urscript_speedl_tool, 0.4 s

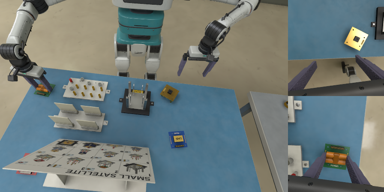R -490 736 463, 0 100 0, -98 0 19, 63. L 307 614 518, 0 100 0, -100 0 -2, 128. Base. Camera 1603, 7 86 51, 100 -8 0

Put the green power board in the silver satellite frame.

speedl(in_tool([-0.003, -0.026, -0.039, 0.00, 0.00, 0.00]), a=5) # right
rq_move(149) # right
speedl(in_tool([0.000, 0.000, 0.000, 0.00, 0.00, 0.00]), a=5) # left
rq_move(0) # left
set_base([0.000, 0.000, 0.000])
